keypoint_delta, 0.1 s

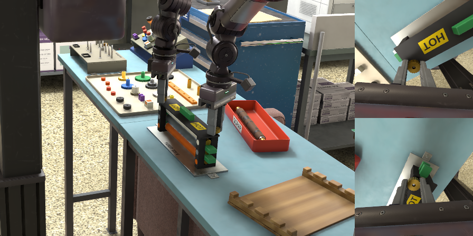R 134 593 1410, 0 100 0, -57 0 -82, 23. L -8 593 1624, 0 100 0, -21 0 -98, 23. Base. Camera 706, 2 37 93, 100 -6 0

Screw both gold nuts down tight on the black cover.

R500500500493499474507499525 L500500500497499526504499473 B500500500
